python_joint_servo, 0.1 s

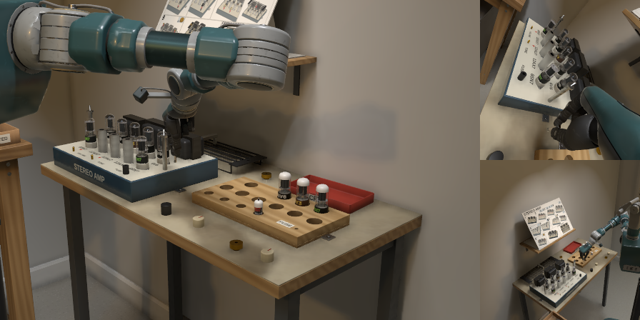R joints 78 84 -100 135 57 -37 18, 394 -187 935, 8 -1 -100, 73 69 6, 0, tips 14 40 125, 16 57 126, 6 44 66, -10 41 59, -21 38 54. Torso joints 727. Base. Camera -825 -877 1361, 87 38 -31, 40 -92 1
arm.servo_j([1.357, 1.465, -1.749, 2.361, 0.994, -0.649, 0.323])
arm.gripper.move(0.000)
arm.move_thumb(0.014, 0.040, 0.125)
arm.move_index(0.016, 0.057, 0.126)
arm.move_middle(0.006, 0.044, 0.066)
arm.move_ring(-0.010, 0.041, 0.059)
arm.move_little(-0.021, 0.038, 0.054)
torso.move(0.727)
base.move(0.000, 0.000, 0.000)

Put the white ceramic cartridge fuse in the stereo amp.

arm.servo_j([1.368, 1.298, -1.746, 2.404, 0.814, -0.754, 0.562])
arm.move_thumb(0.015, 0.048, 0.122)
arm.move_index(0.017, 0.049, 0.124)
arm.move_ring(-0.010, 0.041, 0.058)
arm.move_little(-0.020, 0.038, 0.054)
